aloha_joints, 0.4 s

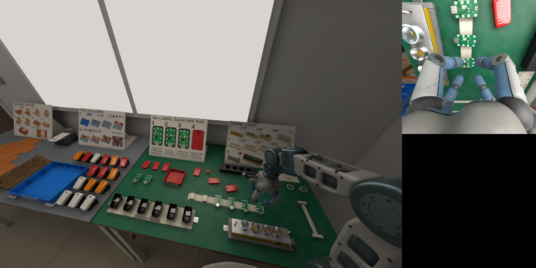R joints 65 -83 4 120 -1 56 66, 425 -49 98, -1 1 -100, 69 -72 -1, 44, tips 0 -32 157, 32 0 158, 0 32 157, -31 0 158. Torso joints 522. Base. Camera 27 177 712, 81 13 -57, 15 -99 0
[1.130, -1.448, 0.075, 2.098, -0.017, 0.972, 1.143, 0.28, 0.000, -0.032, 0.157, 0.032, 0.000, 0.158, 0.000, 0.032, 0.157, -0.031, 0.000, 0.158, 0.522, 0.000, 0.000, 0.000]

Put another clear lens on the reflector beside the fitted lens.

[1.078, -1.197, 0.303, 1.862, -0.006, 0.973, 0.935, 0.28, 0.000, -0.032, 0.157, 0.032, 0.000, 0.158, 0.000, 0.032, 0.157, -0.031, 0.000, 0.158, 0.522, 0.000, 0.000, 0.000]
